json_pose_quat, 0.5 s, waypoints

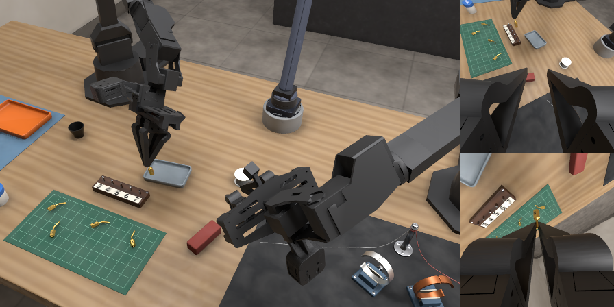R 376 -126 130, 54 5 -84, 40 86 32, 2. L 402 80 169, -37 -70 -61, -90 43 6, 26. Camera 766 260 651, -64 -34 -69, -47 88 0
{"right": {"position": [0.376, -0.126, 0.130], "rotation": [0.265, 0.247, 0.927, 0.100], "gripper": 0.002}, "left": {"position": [0.402, 0.080, 0.169], "rotation": [0.385, 0.491, -0.752, 0.213], "gripper": 0.026}}

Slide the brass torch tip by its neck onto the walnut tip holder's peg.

{"right": {"position": [0.377, -0.197, 0.092], "rotation": [0.240, 0.226, 0.944, -0.017], "gripper": 0.000}, "left": {"position": [0.401, 0.096, 0.173], "rotation": [0.386, 0.492, -0.751, 0.212]}}
